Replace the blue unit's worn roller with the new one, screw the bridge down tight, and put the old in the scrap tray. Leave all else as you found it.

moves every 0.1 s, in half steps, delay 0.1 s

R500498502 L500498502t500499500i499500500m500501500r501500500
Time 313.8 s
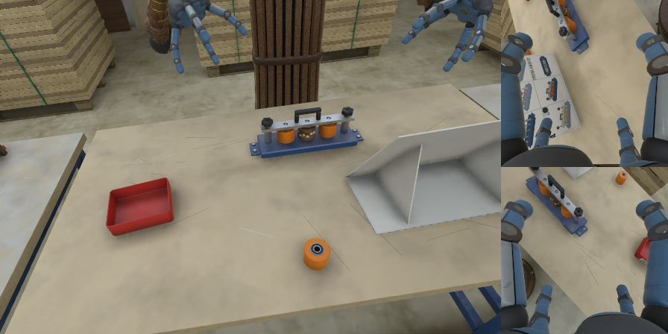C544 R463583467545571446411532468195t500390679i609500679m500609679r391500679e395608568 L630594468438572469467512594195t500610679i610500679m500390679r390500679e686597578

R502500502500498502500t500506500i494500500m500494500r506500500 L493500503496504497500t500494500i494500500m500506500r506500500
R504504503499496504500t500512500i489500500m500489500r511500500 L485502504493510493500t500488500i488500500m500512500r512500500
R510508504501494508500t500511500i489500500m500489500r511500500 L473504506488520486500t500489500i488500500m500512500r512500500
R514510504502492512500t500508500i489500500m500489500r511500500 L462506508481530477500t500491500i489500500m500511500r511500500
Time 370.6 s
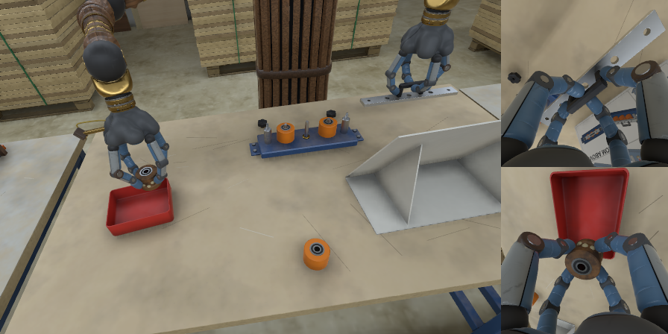C544 R422626379508596475550518584049t500466677i536500678m500534677r467500676e385552497 L610613446500600500599500512073t500547679i514500666m499454679r485501667e699537500

R485496492
hold
R504496503500498502500
hold
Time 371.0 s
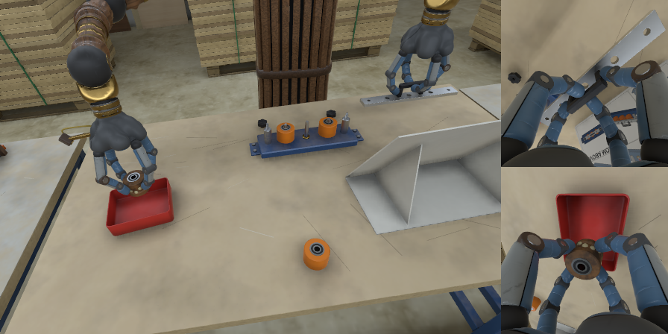C544 R417627376507596474551519584049t500466677i536500678m500534677r467500676e386552496 L610613446500600500599500512073t500547679i514500666m499454679r485501667e699537500

hold
R496500489
R489510478
R493532479
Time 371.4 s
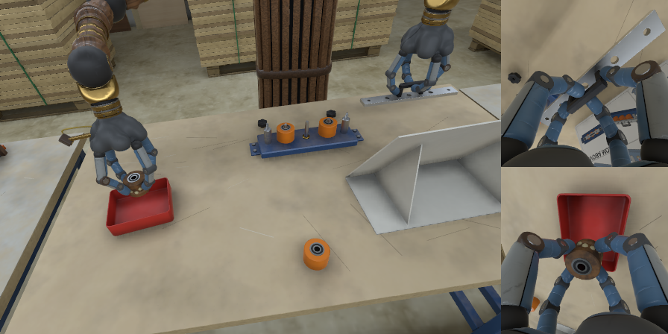C544 R417627375507596474550519585049t500466677i536500678m500534677r467500676e387552495 L610613446500600500599500512073t500547679i514500666m499454679r485501667e699537500

R496554487e519526481 Li494502496m501538483r507501496
R499558496e516528488
R500550502t500516492i473500486m501475487r522499489e513528492
R501540504t500506498i490500497m501491497r508500497e511520496
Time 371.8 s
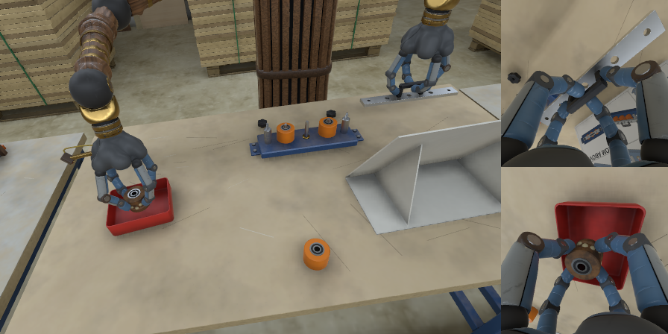C544 R415638371507597475550518585049t500466677i536500678m500534677r467500676e390557491 L610613446500600500599500512073t500547679i514501666m500455679r485501667e699537500

R501524504t500499500i501500500m500501500r499500500
R502510502t500499500i501500500m500501500r499500500
Rt500498499i501500499m500501499r499500499
Rt500498500i501500500m500501500r498500500
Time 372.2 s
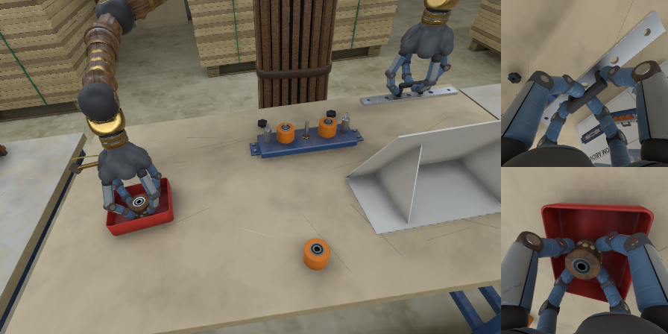C544 R415645371507596475550519585053t500464678i538500679m500537678r465500677e391560491 L610613446500600500599500512073t500547679i514501666m500455679r485501667e699537500

Rt500494500i505500500m500506500r494500500
Rt500493501i508500500m500508501r492500502
Rt500494501i506500500r492500502
hold
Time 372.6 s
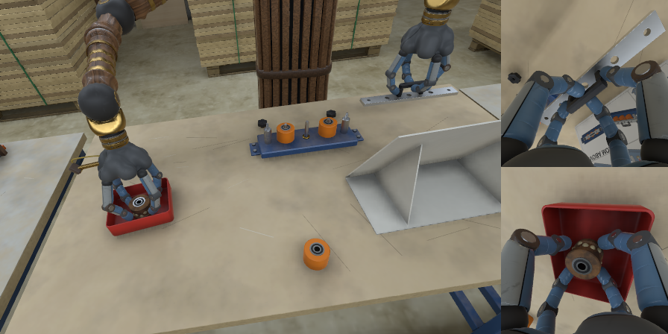C544 R415645371507596474550519585066t500457678i544500678m500543678r459500678e391560491 L610613446500600500599500512073t500547679i514501666m500455679r485501667e699537500

Rt500498501
R501488504
R501474504r499500500
R500454502t500496500i504500500m500505500r495500500
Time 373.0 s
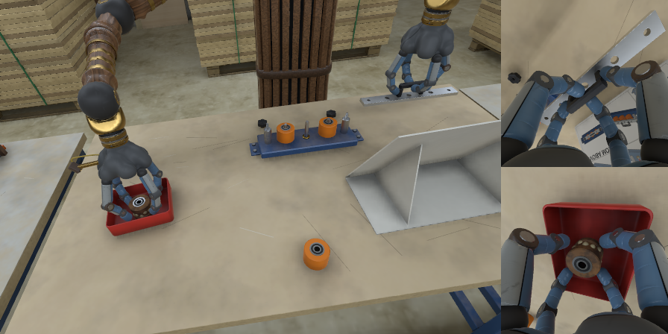C544 R415643371507596474550519585071t500455679i545500678m500545679r455500679e391560491 L610613446500600500599500512073t500547679i514501666m500455679r485501667e699537500

R502432500t500496500
R514426498498502500500
R535440493e504468485
R559460483498502500500
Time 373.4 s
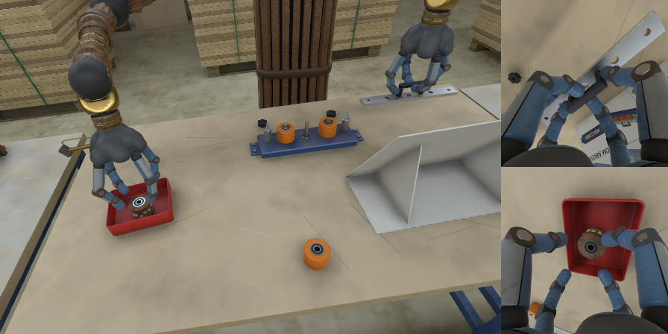C544 R418630371507596473551520584079t500451679i549500678m500549679r451500679e389555492 L610613446500600500599500512073t500547679i514501666m500455679r485501667e699537500

R585482475498502498500
R604498470496502497500e543506446
R613502467e550502443
R615502468496502499500e554502442
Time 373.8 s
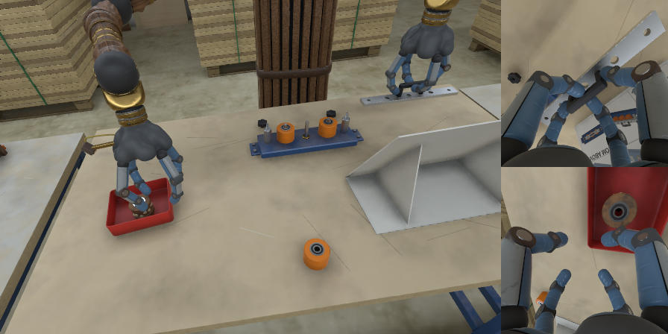C544 R437627364507596472552521583079t500451679i549500678m500550679r451500679e394552484 L610613446500600500599500512073t500547679i514501666m500455679r485501667e699537500

R617502466496502499500e560504441
R617500466496502499500e566506440 Li493501495m499538483r507501495
R616500468496502499500e570506442
R615502468496502499500e574504445
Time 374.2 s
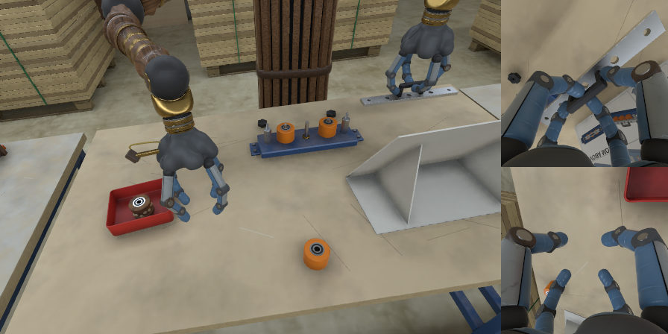C544 R464627356507595469554522582079t500451679i549500678m500550679r451500679e407552471 L610613446500600500599500512073t500547679i514501666m500455679r485501667e699537500

R615502468496500499500e579506446
R615502468494500499500e586506445
R615502466494502499500e591502448
R615500468
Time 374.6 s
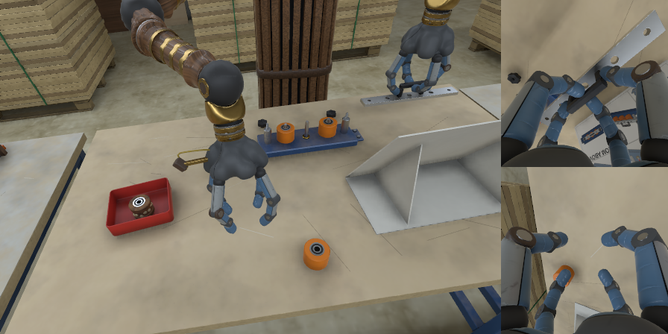C544 R490628348507594467554524580079t500451679i549500678m500550679r451500679e424553459 L610613446500600500599500512073t500547679i514501666m499454679r485501667e699537500

R615500468496502499500
R606502470494502499500
R591500474494502499500e590500472
R570498481e574494479
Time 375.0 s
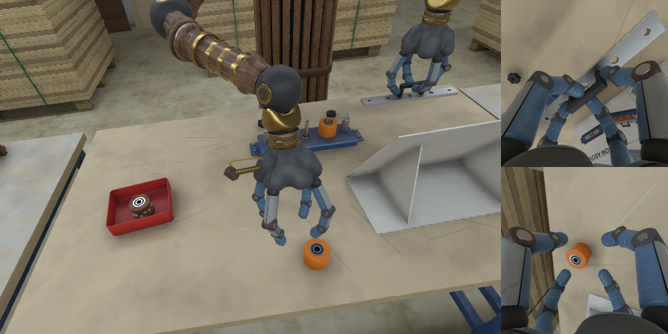C544 R515629340507593465556525579079t500451679i549500678m500550679r451500679e445553450 L611613446500600500599500512073t500547679i514501666m499454679r485501667e699537500

R547498487496502497500
R525500494
R508498499
hold
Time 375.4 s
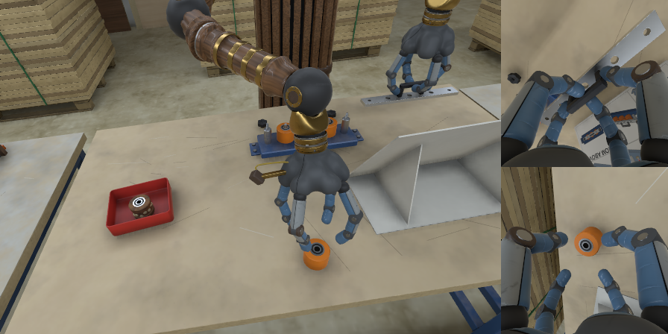C544 R524629337507593464557526578079t500451679i549500678m500550679r451500679e456552446 L611613446500600500599500512073t500547679i514501666m499454679r485501667e699537500

hold
hold
hold
hold
R493498503
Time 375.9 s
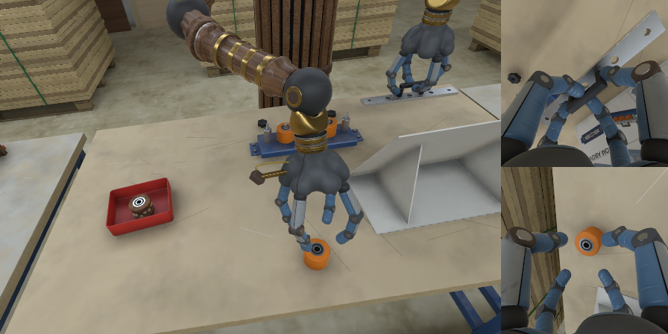C544 R524629337508593463557526578079t500451679i549500678m500550679r451500679e456552446 L611613446500600500599500512073t500547679i514501666m499454679r485501667e699537500

hold
hold
hold
R498506498
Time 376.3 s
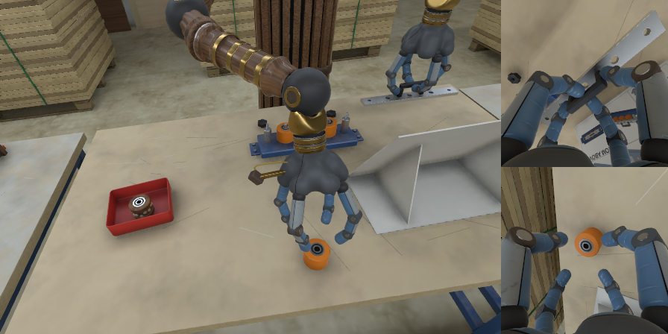C544 R524629337508593463557526578079t500451679i549500678m500550679r451500679e456553447 L610613446500600500599500512073t500547679i514501666m499455679r485501667e699537500

R500518490
R502532486
R502544486
R499546492 Lt499472489m501538483
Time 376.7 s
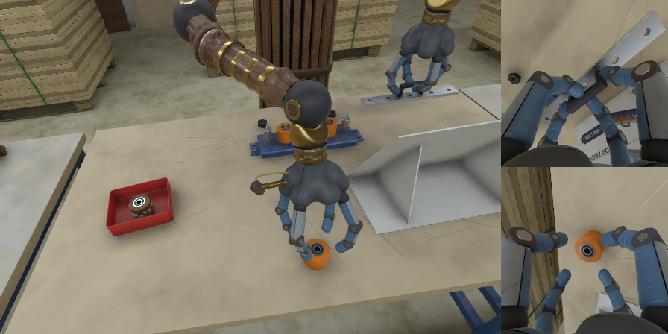C544 R524635334508593464556526578079t500451679i549500678m500550679r451500679e460555446 L611613446500600500599500512073t500547679i514501666m499454679r485501667e699537500

R498544500t500503500i498500500m500498500r502500500
R497534504t500509500i493500500m500492500r508500500
R497524506t500512500i489500500m500489500r511500500
R499512504t500512500i489500500m500488500r511500500
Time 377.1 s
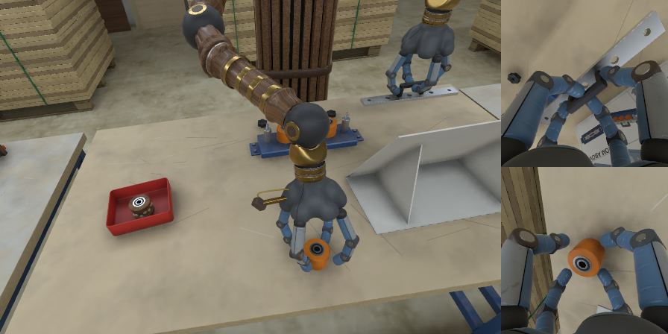C544 R524644333508593464557526578069t500456679i545500679m500546679r455500679e464560447 L610613446500600500599500512073t500547679i514501666m500455679r485501667e699537500

Rt500505500i489500500m500488500r512500500
Rt500505500i496500500m500495500r505500500
R497496504t500502499i499500499m500498499r501500499
Rt500511495i486500493m500486493r513500493
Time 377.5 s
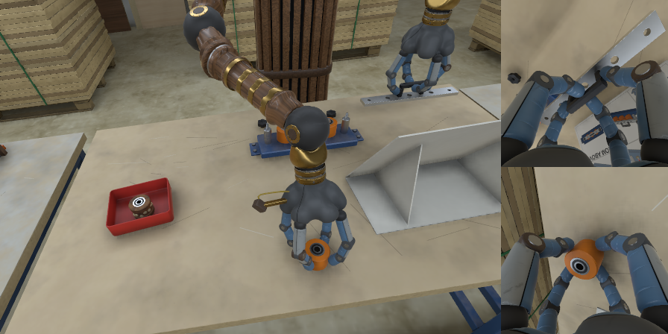C544 R525645333508593463557526578054t500464680i538500679m500538680r463500680e465561447 L611613446500600500599500512073t500547679i514501666m500455679r485501667e699537500

Rt500519491i474500487m500473487r526500487
Rt500523489i468500484m500467483r531500484
Rt500524487i466500482m500465481r533499482
Rm499465481
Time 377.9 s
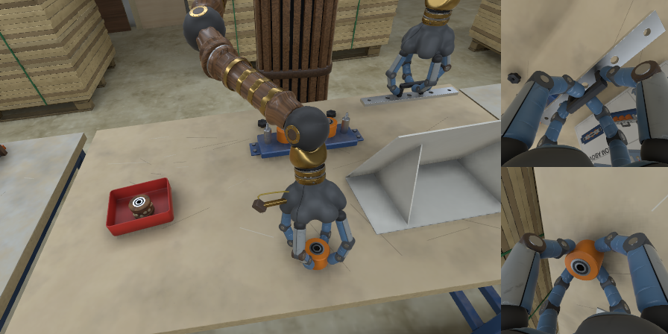C544 R524646333508593463557526578050t500467678i536500678m501536678r465501677e464561447 L611613446500600500599500512073t500547679i514501666m500455679r485501667e699537500

Rt500523488r532499483
hold
hold
R497482504
R497464506e501480494
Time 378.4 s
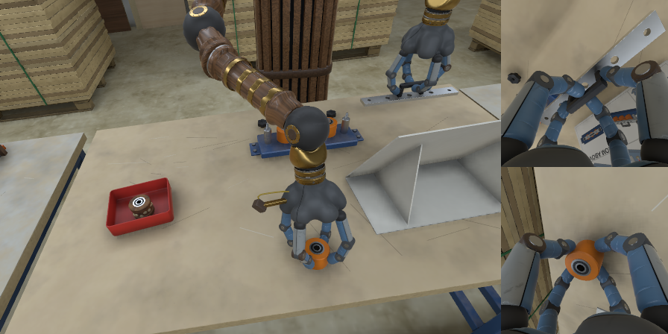C544 R524645333508593464557526578050t500467678i536500678m501537678r466501677e464561447 L611613446500600500599500512073t500547679i514501666m500455679r485501667e699537500

R500444514e486470496
R499432530e470470497
R501438557e451476502
R503454583502502500500i466501482m499464480r532498483
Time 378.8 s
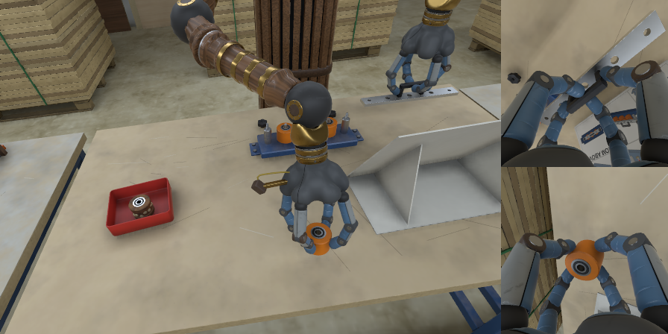C544 R525633337507592463557527578050t500467678i536500678m501537678r466501677e458555447 L611613446500600500599500512073t500547679i514501666m500455679r485501667e699537500

R506468602
R508476613504502501500
R508480617e449498518
R508480617504502499500e453494517
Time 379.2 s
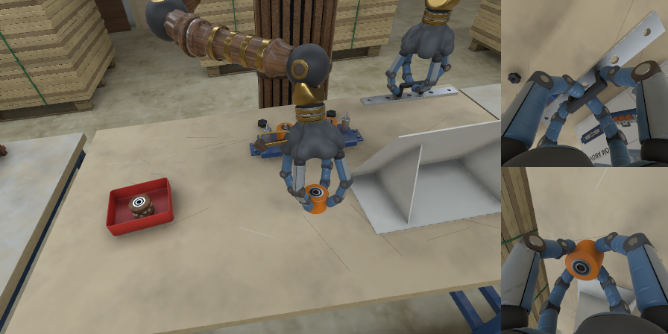C544 R527627360506593463558527577050t500467678i536500678m501537678r466501677e442553451 L610613446500600500599500512073t500547679i514501666m500455679r485501667e699537501

R508480617e461498516
R509480619506502501500i466502482m498464480r531497484e467500515
R509480619e478500511
R508482617504502501500e478500511
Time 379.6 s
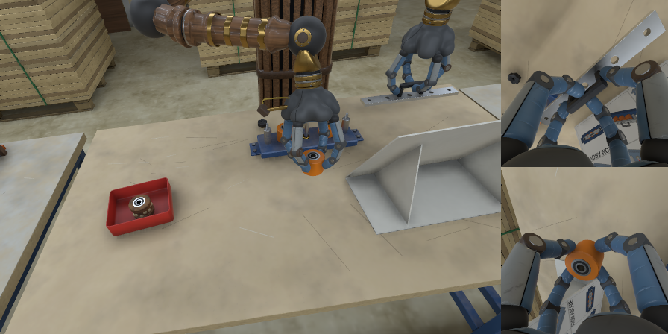C544 R529623386506593464559526576050t500467678i536500678m501537678r466501677e431552455 L611613446500600500599500512073t500547679i514501666m500455679r485501667e699537501

R508480617504502501500e482500509
R508480617504502501500e491504507
R508480617504504501500e491502505
R508480613e496500501
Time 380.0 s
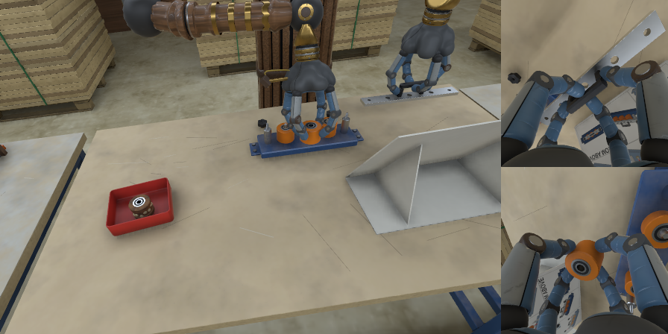C544 R531619412505593465561525575050t500467678i536501678m500537678r465501677e426552458 L611613446500600500599500512073t500547679i514501666m500455679r485501667e699537500

R508482601504502501500e502502498
R507488586e507504497
R504502563504500501500e511510498
R504516541e508516499
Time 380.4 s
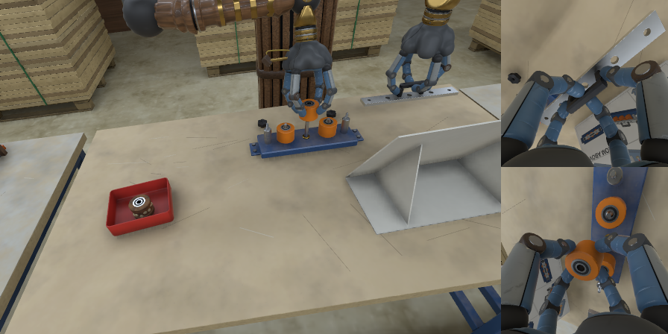C544 R533616432504594466562524575050t500467678i536501678m500537678r465501677e425553458 L611613446500600500599500512073t500547679i514501666m500455679r485501667e699537500

R502524525e506518501
R498526512e504514503
R497516506502502500500 Lt499472489m499537484r508501495
hold
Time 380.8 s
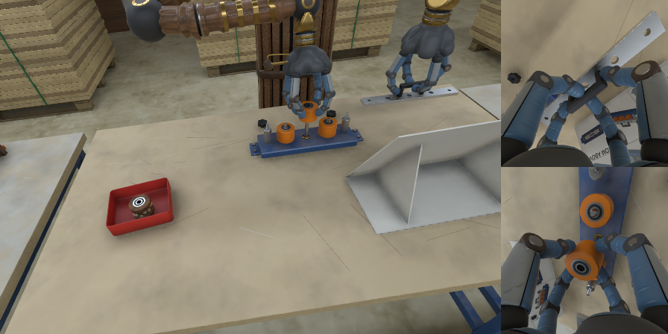C544 R533622436504594467562524575050t500467678i536501678m500537678r465501677e426556458 L611613446500600500599500512073t500547679i514501666m500455679r485501667e699537500

hold
hold
R500498502
R500500502
R498504502
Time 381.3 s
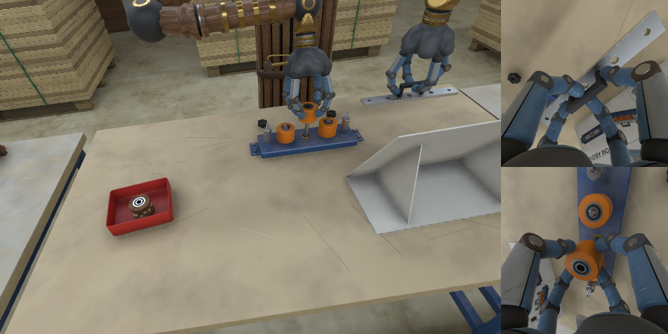C544 R533622436504594467562523575050t500467678i535501678m500537678r465501677e427556458 L611613446500600500599500512073t500547679i514501666m499454679r485501667e699537500

R498504502
R498504502t500522489i467501482m500464480r531498484
R499502504
R499502504
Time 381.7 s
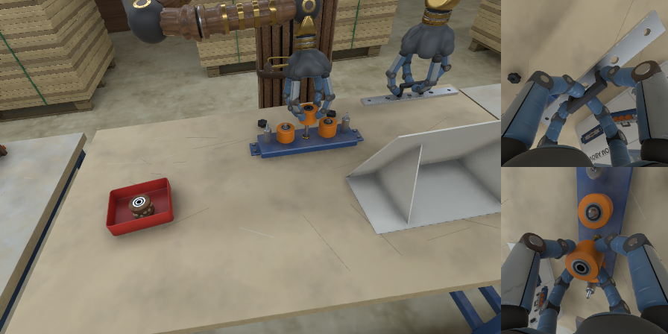C544 R533624436504594467562523575050t500467678i536501678m500537678r465501677e427557459 L611613446500600500599500512073t500547679i514501666m499454679r485501667e699537500

R497502504
R498504502
R498504502
R497506504
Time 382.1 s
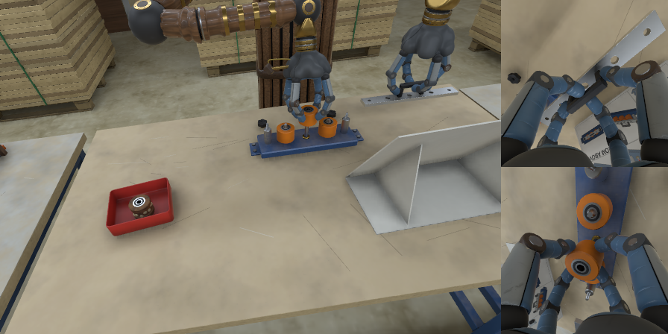C544 R533625436504594467562523575050t500467678i536500678m500537678r466501677e427558459 L611613446500600500599500512073t500547679i514501666m499454679r485501667e699537500

R499508504
R498508502
R498508502
R499508504
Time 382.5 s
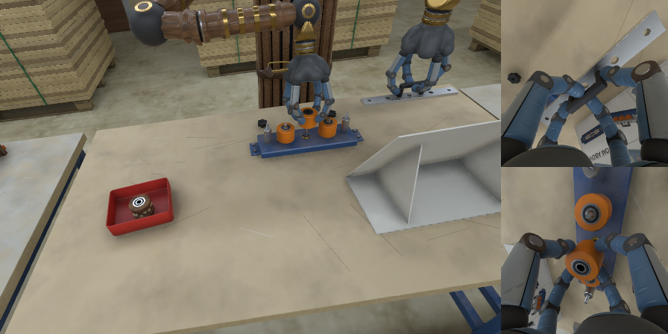C544 R533627436504594467562523575050t500467678i536500678m501536678r466501677e427559459 L610613446500600500599500512073t500547679i514501666m499454679r485501667e699537500

R499508504
R498508502 Lm501537483r508501494
R498508502
R499508504
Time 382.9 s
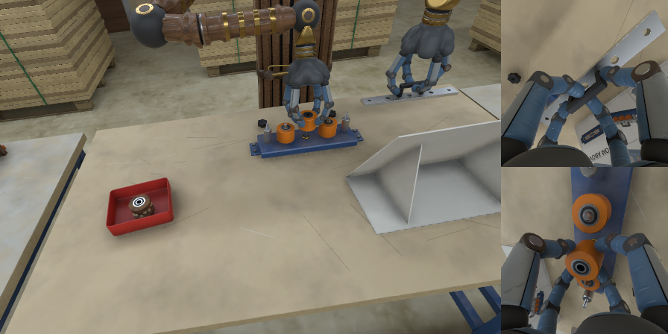C544 R533630436504594467562523575050t500467678i536500678m501536678r466501677e427561460 L610613446500600500599500512073t500547679i514501666m500454679r485501667e699537500

R499508504
R498508502
R498508502
R499506504
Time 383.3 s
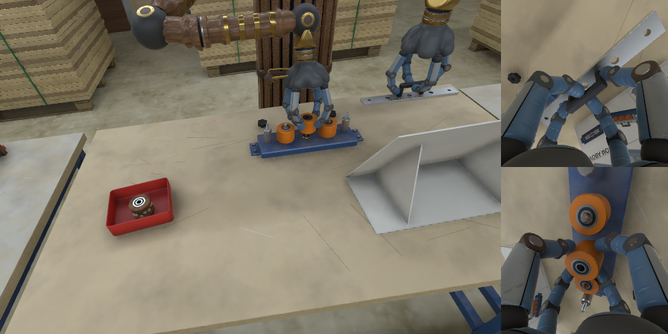C544 R533632436504594467562523575050t500467678i536500678m501536678r466501677e427562460 L610613446500600500599500512073t500547679i514501666m500454679r485501666e699537500

R499506504
R498508502i467503482m499464479r530498485
R498510502
R499508504
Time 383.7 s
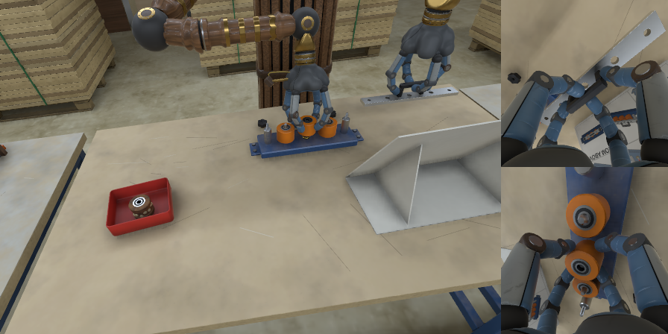C544 R533634436504594467562523575050t500467678i536500678m501536678r466501677e427563460 L610613446500600500599500512073t500547679i514501666m500454679r485501666e699537500

R499508504
R500508502
R500508502
R500506502t500511495i482501492m500480491r516499493
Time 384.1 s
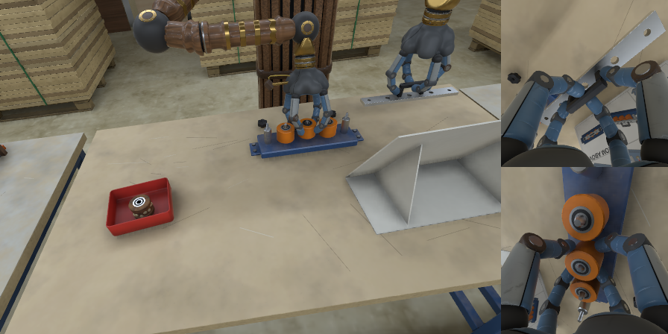C544 R533637436504595467562523575050t500467678i536501678m500536678r466501677e427565461 L611613446500600500599500512073t500547679i514501666m500454679r485501666e699537500

Rt500499500i499500500m500499500r501500500
Ri501500500m500501500r499500500
Rt500499500i501501500m499501500r499500500
R498498502t500499499i501501499m499501499r498500499
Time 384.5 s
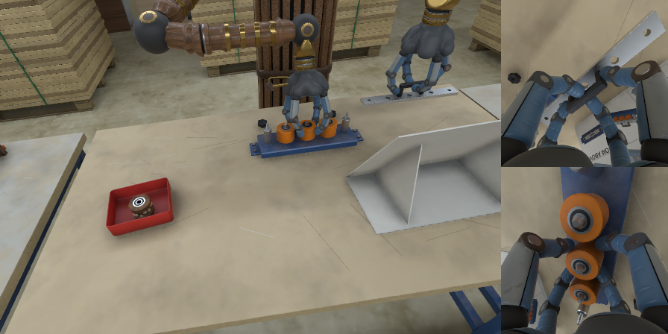C544 R533638436504594467562523575055t500464678i538500679m501539679r464501678e427565461 L611613446500600500599500512073t500547679i514501666m500454679r485501666e699537500

Rt500498499i501501499m499502499r498500499
Rt500490500i508500500m500509500r491500501
Rt500489501i510500501m500510501r490499502
Ri507499501m500507501
Rm500502500
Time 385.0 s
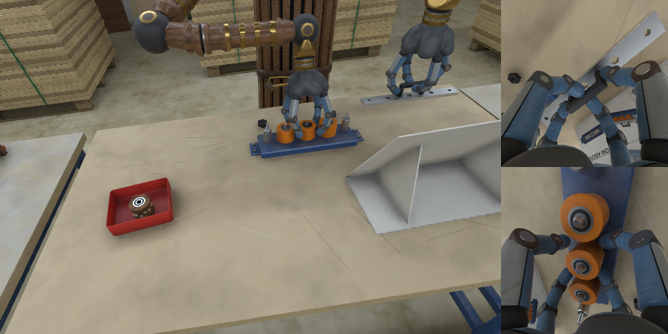C544 R533638436504594467562523575073t500454678i546501679m500547679r455500679e427565461 L611613446500600500599500512073t500547679i514501666m500454679r485501666e699537500

hold
Rr499500500 Lt499472489i492501494m499537484r508501495
hold
hold
R497484504
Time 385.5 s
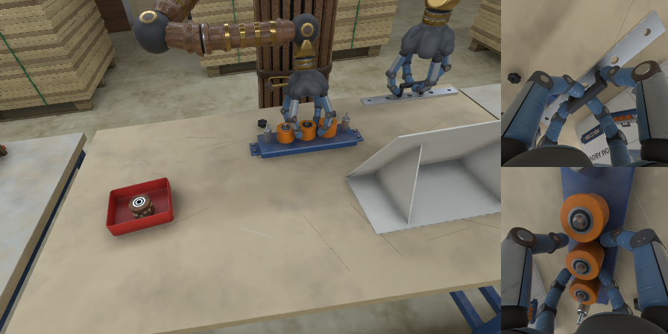C544 R533638436504594467562523575075t500453679i547500679m500547679r453500679e427565461 L611613446500600500599500512073t500547679i514501666m499454679r485501667e699537500

R497466504t500502500i497500500m500498500r503500500 L496496501
R498444502500496500500t500508500i492500500m500492500r509500500 L484496501
R496428501499490504500t500506500i496500500m500496500r505500500 L468496499
R482422501500474510500t500507498i490500497m500490497r511500497 L444496495e472500449
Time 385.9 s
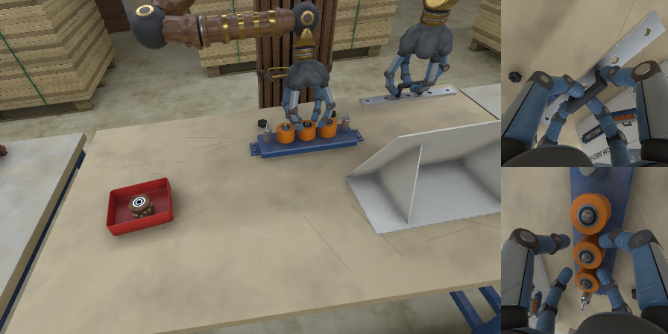C544 R533629436504594467560524576066t500457679i543500679m500543679r457500679e426562460 L608613446500600500599500512073t500547679i514501666m499454679r485501667e698537499

R465430505501456516500t500501500i498500500m500498500r502500500 L424494492e458496431
R439456504501450520500t500504501i496500501m500497501r504500501 L404492491e439502413
R414480507501450520500t500502501m500499501r502500501 L390492491e428510407
R395496508501448520500t500503500i497500500m500496500 L384492490e419508408
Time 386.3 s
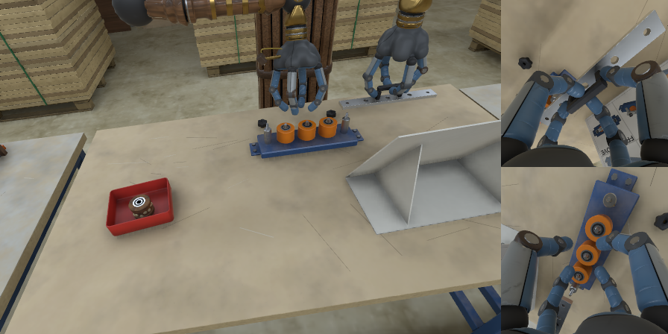C544 R523616437502595468529530591058t500462679i539500679m500539679r462500679e420546460 L590612443500600500599500512073t500547679i514501666m499454679r485501667e689537484

R385506510503446521500t500509496i486500494m500487495r514500494 L384494490e409504411
R383508512503446521500t500501500i498500500m500499500r501500500 L386492490e408502418
R383506510503446521500t500503499i494500498m500496498r505500498 L386492490e404506426
R385506510503446521500t500496502i506500503m500505503r494500503 L386494488e396502431
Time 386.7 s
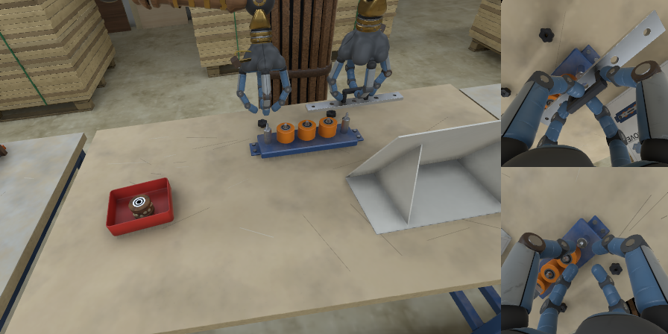C544 R498618439500595470484530594046t500467677i531500677m500532677r469500677e400533475 L565611440501600500599499512073t500547679i514501666m499454679r485501667e669538464

R389508509503448519500t500498501m500503502 L390494489e398504441
R403506509503454517500 L402494491e408502453
R420504508504460515500 L416498493
R442502507502470511500r499500500 L440508495
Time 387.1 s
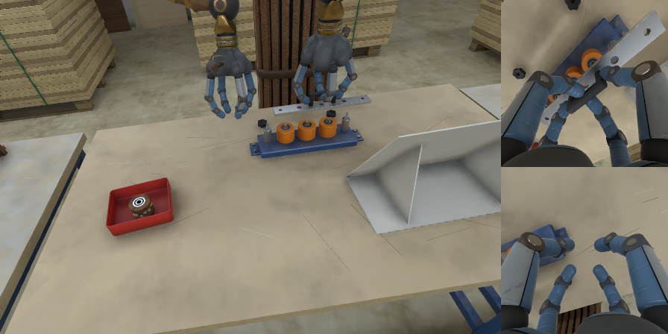C544 R474620440498596472446523581051t500465679i535500679m500535679r465500679e385520495 L541611438501600501599499512073t500547679i514501666m499454679r485501667e646538451

R463498504501482506500 L464518496
R485500504501492504500 L486528500t499471489m501537484
L496526501
L502514500
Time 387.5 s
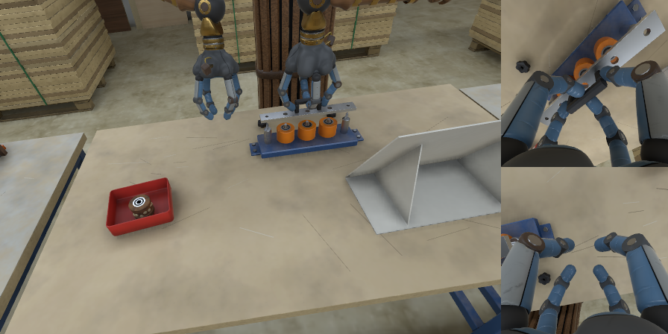C544 R467620441497596473436519574051t500464679i536500679m500536679r465500679e381515503 L533616437501600500599499512073t500547679i514501666m500454679r485501667e636541447

hold
hold
L501496504
hold
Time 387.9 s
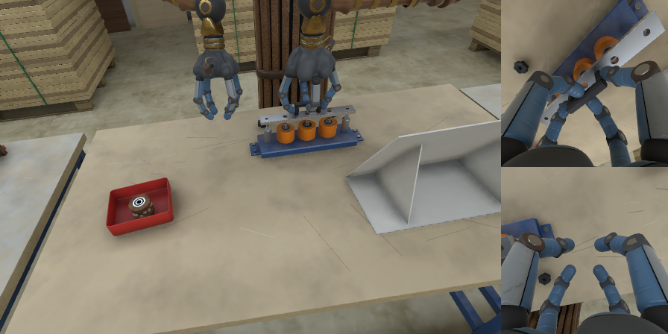C544 R467620441497596473436519574051t500464679i536500679m500536679r465500679e381515502 L533618436500600500599500512073t500547679i514501666m500454679r485501667e636543447

hold
R504498501
R506498501 L504498503
R506498501
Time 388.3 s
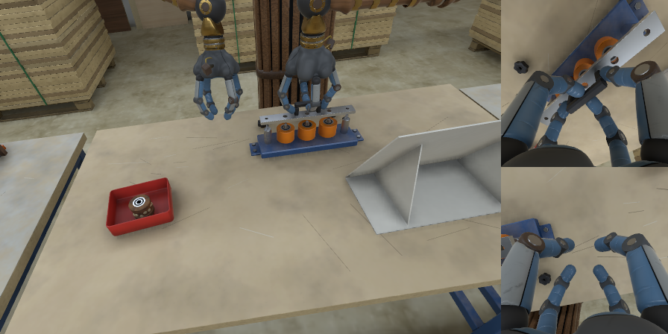C544 R467620441497596473436519574051t500464679i536500679m500536679r465500679e382515502 L533618437500600500599500512073t500547679i514501666m500454679r485501667e636543447

hold
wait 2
L504498501
L504500501
L502502500
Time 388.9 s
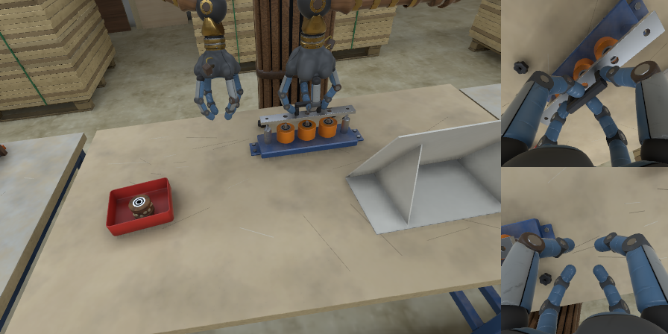C544 R467620441497596473436519574051t500464679i536500679m500536679r465500679e382515502 L533618436500600500599500512073t500547679i514501666m500454679r485501667e637543447

L502502502
L502502502
L502502502
L502502502
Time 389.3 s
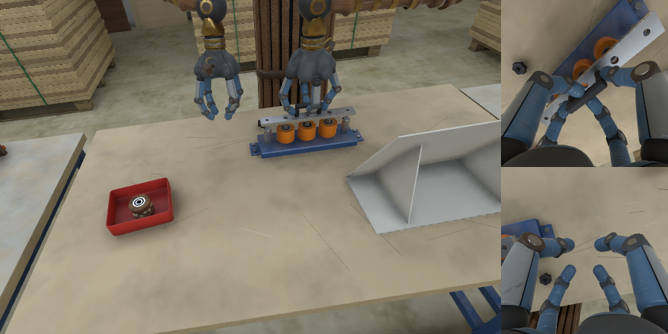C544 R467620441497596473436519574051t500464679i536500679m500536679r465500679e382515502 L533619436500600500599500512073t500547679i514501666m500454679r485501667e637543447

L502502502
L502502502
L504504503
L504506503t499472489i493500495m499537484e496500499
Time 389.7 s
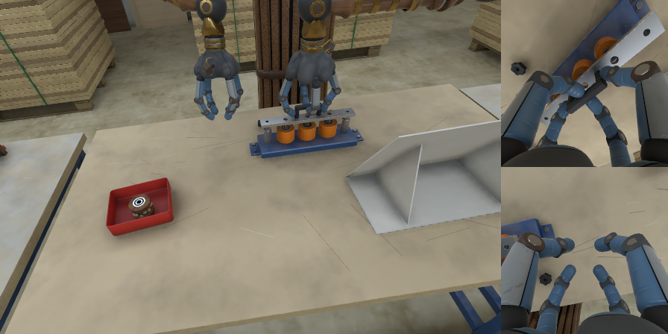C544 R467620441497596473436519574051t500464679i536500679m500536679r465500679e382515502 L533620436500600500599500512073t500547679i514501666m500454679r485501667e636544447

L502506502e496500499
L502504502e496502499
L502504502t499471488
L502504502
